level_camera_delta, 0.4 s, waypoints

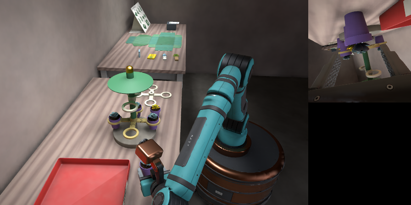R -24 663 531, -27 37 89, -96 0 -29, 71. Base. Camera 747, -1 56 83, 100 1 0

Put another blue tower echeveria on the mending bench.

R518456568500468500506 B500500500
